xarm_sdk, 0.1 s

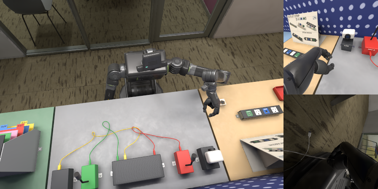R 255 -172 222, -46 36 -81, -18 -93 -32, 0, tips 16 42 123, 18 51 119, 5 41 110, -9 33 68, -19 34 60. L 496 306 969, 27 -33 -90, -77 -64 0, 23, tips 17 -47 122, 21 -85 126, 3 -85 125, -9 -33 67, -19 -34 60. Base. Camera 768 -137 1851, -44 8 -90, 14 99 2
right.set_servo_cartesian([254.7, -171.9, 221.6, -158.5, 29.4, 0.2])
right.set_gripper_position(0)
right.move_thumb(16.1, 42.2, 123.2)
right.move_index(17.6, 50.6, 119.2)
right.move_middle(5.3, 41.1, 110.5)
right.move_ring(-9.2, 32.6, 67.6)
right.move_little(-19.4, 34.1, 60.2)
left.set_servo_cartesian([496.5, 305.6, 969.4, 179.9, -25.3, -49.9])
left.set_gripper_position(206)
left.move_thumb(17.1, -46.9, 121.8)
left.move_index(21.2, -84.8, 125.9)
left.move_middle(3.5, -85.4, 125.3)
left.move_ring(-8.9, -33.2, 67.4)
left.move_little(-19.4, -34.5, 60.4)
base.move(0.0, 0.0, 0.0)

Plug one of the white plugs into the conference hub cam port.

right.set_servo_cartesian([264.1, -175.5, 248.4, -157.9, 25.4, 0.0])
right.move_thumb(17.6, 52.7, 119.6)
right.move_index(19.9, 38.5, 113.0)
right.move_middle(5.4, 40.2, 109.4)
right.move_ring(-9.3, 32.5, 67.5)
right.move_little(-19.1, 34.9, 60.4)
left.set_servo_cartesian([496.6, 305.8, 969.3, 180.0, -25.2, -49.9])
left.set_gripper_position(204)
left.move_thumb(17.0, -47.0, 121.8)
left.move_index(21.0, -85.3, 126.6)
left.move_middle(3.0, -85.9, 125.5)
left.move_ring(-9.4, -32.7, 67.4)
left.move_little(-19.2, -34.0, 60.7)
base.move(0.1, 0.0, 0.0)
